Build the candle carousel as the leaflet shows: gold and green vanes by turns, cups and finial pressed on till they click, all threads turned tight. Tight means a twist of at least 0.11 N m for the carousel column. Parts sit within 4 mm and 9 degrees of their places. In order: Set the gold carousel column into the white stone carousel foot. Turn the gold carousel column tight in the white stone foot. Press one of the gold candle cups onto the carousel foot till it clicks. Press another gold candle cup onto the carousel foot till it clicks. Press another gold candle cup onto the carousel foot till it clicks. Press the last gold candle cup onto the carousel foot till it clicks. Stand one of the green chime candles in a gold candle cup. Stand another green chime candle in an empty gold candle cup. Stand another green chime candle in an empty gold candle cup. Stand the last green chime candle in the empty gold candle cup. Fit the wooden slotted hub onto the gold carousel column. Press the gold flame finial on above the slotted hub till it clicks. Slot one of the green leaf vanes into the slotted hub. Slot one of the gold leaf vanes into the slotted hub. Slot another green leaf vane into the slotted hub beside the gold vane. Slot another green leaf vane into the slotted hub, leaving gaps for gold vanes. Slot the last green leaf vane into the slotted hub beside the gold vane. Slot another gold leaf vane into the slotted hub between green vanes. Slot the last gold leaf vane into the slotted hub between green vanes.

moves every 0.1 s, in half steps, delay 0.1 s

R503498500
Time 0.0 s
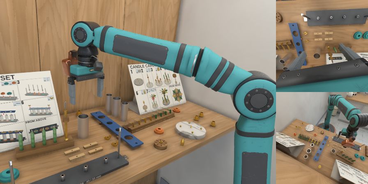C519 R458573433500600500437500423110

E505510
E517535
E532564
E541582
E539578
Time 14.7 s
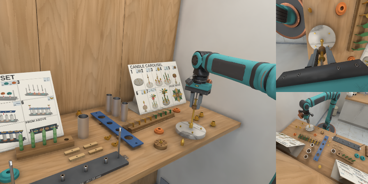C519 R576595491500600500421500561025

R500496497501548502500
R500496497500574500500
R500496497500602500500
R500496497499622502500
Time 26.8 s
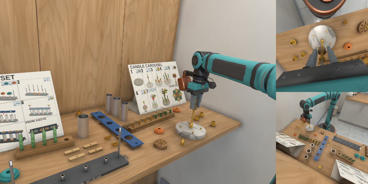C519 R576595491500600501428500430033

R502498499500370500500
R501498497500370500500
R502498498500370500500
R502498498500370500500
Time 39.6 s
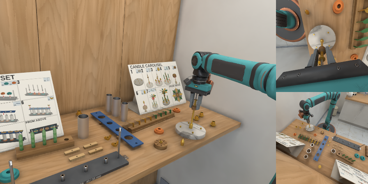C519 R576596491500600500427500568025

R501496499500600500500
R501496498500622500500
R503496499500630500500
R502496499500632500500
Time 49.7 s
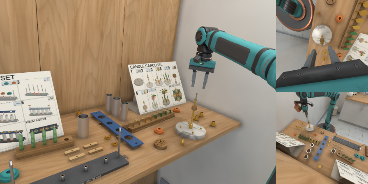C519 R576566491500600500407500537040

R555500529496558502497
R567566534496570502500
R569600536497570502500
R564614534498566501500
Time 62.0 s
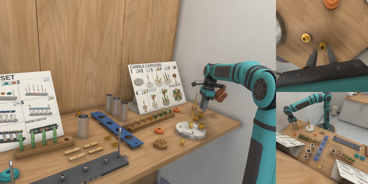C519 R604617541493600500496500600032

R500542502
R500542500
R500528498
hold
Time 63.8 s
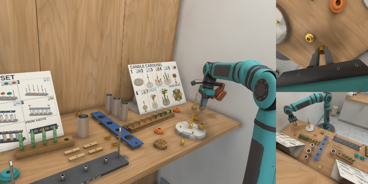C519 R602613537493600499485500599017

R421490393500422500500
R419510389499418502500
R421520388499418502500
R423522392499422502500
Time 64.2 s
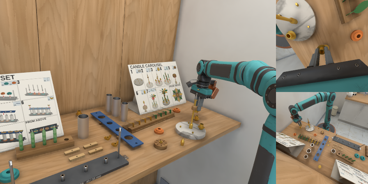C519 R588611520495600496443500582017

R436518410500434500500
R452514432500450500500
R474508462
R489502484499488503500
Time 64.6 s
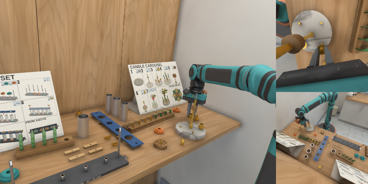C519 R578614505497600494416501555017

hold
hold
R501498497
hold
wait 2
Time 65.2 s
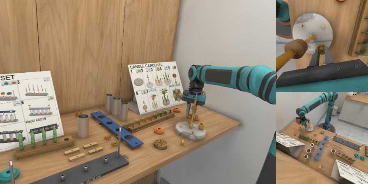C519 R577614504496600494415500552017

hold
R501504497
R501510497501500497500
R501514497
R501512497
R501510497
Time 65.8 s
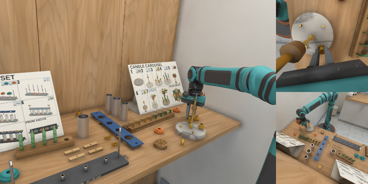C519 R577616504497600494415501552017

R501508497
R501510497
R501512497
R501518497
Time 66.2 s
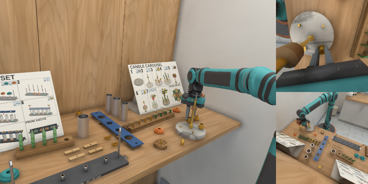C519 R577618504497600494415501552017

R501522497
R501526497
R501530497
hold
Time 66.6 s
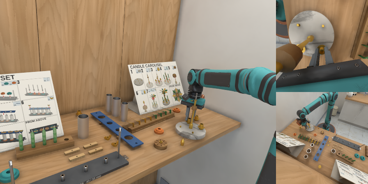C519 R577620504497600495415500552017

R501528497
hold
hold
R500514496
R501504497
R501498497
R501494497
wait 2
R501496497500500500500
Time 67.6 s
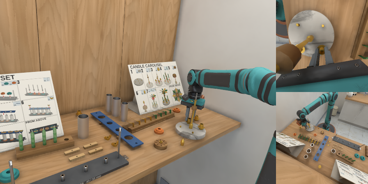C519 R577620504497600494415500552017

hold
hold
hold
R501498497
hold
hold
hold
R501498497500500500515
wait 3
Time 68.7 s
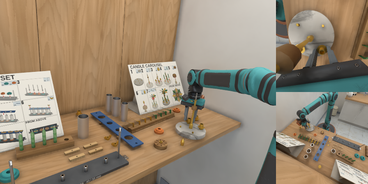C519 R577620504497600494415500552032

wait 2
R501474497
R501448497
R502410499
R506388506500496500500
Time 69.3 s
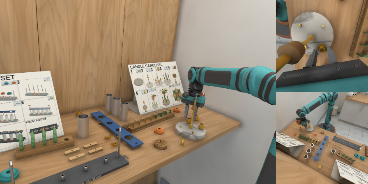C519 R577615504497600494415500552032

R522396529498486501500
R542426554495472503500
R559480579492462502500
R567526589490456503500
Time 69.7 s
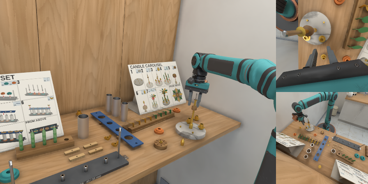C519 R581599510496600493410500544032

R567564586492458501500
R559580574492462503500
R541578548496474501500
R520566524
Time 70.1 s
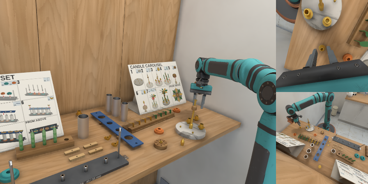C519 R592610525497599486402500520032

R507540505502494500500
R502518498502498500500
hold
hold
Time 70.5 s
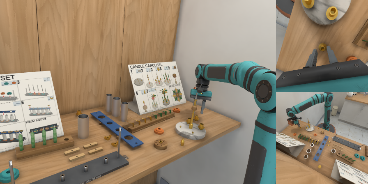C519 R593617527498599486401500516032

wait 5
R500512500
R500528502
R500540502
R500540500
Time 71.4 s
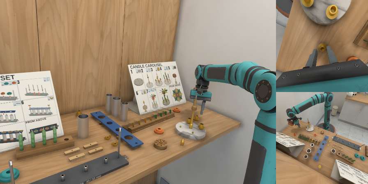C519 R593619527498599487401500516032

R500528498
hold
hold
hold
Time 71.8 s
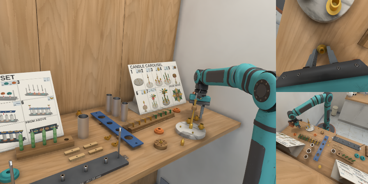C519 R593625527498599486401500516032

R500498498500500500468
hold
hold
hold
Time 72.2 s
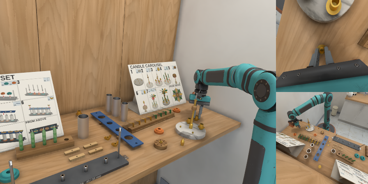C519 R593625528498599486401500516018

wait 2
R499476496
R493454495500496500500
R468426491500482500500
R439414487500464500500
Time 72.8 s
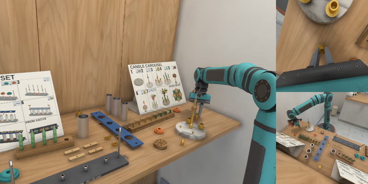C519 R593621527498599486401500515017

R407420480500446500500
R388432474500434500500
R387442456500424502500
R397442437500420502500
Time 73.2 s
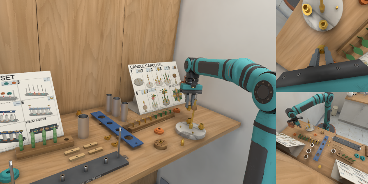C519 R577608524503599487402501482017

R423442409500422502500
R450444389499426502500
R476464373499432502500
R491490371499440502500
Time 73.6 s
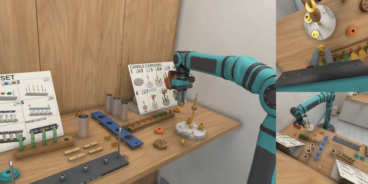C519 R564598509509599489420500440017

R499540395500454500500
R500582429500470500500
R500594466
R500578484498494501500
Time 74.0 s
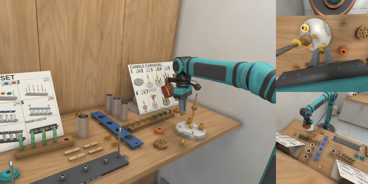C519 R563606492511599492439501421017

R501544494
hold
R502502499
hold
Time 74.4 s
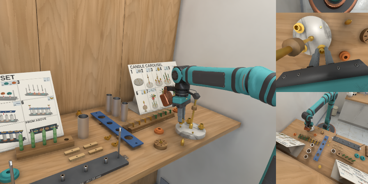C519 R563614491511599491440500420017

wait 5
R502504499502500499500
R500510500
R500514500
R500512500
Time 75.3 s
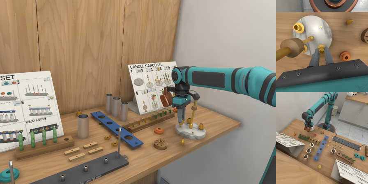C519 R563615492511599492440500420017

R500510497
R500508497
R500510497
R502512499
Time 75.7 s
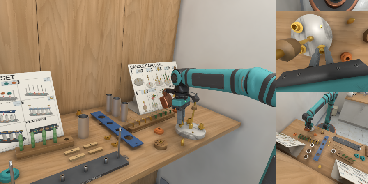C519 R563618492511599492440500420017

R502518499
R503522498
R502524496
R503530498
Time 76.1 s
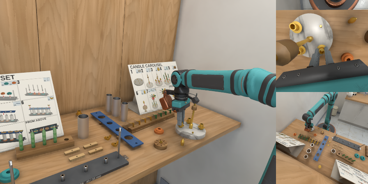C519 R563619492511599492440501420017

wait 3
R500514497
R500504497
R500498497
R502494499
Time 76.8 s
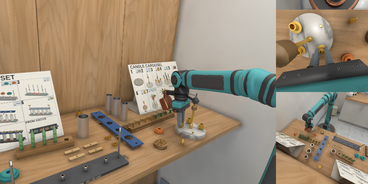C519 R563620492511599492440500420017

hold
hold
R500498497
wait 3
R500498497500500500514
hold
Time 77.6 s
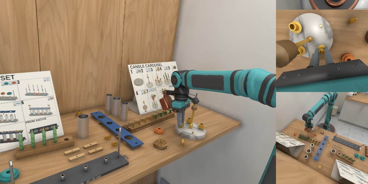C519 R563620492511599492440501420019

hold
R502498499
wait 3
R500474497
R499448498
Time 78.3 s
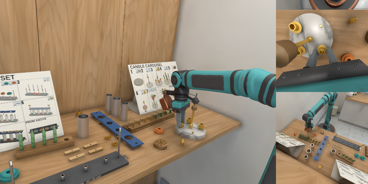C519 R563620492511599492440500420031

R496410498501500502500
R488388497
R457384492505500506500
R425402486507498510500
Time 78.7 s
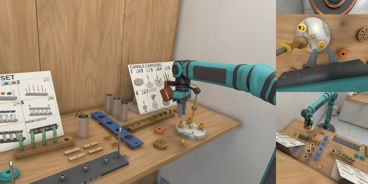C519 R562605492511599493440500420031

R391444481511496514500
R373482480512496516500
R362510477513496521500
R358520477512496521500
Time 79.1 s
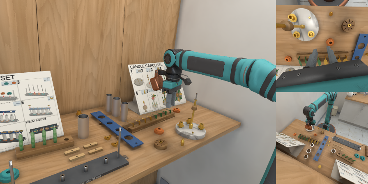C519 R543596489503600499442501419031

R359524478512498521500
R358524483514498520500
R358526489513500522500
R357526495513500522500
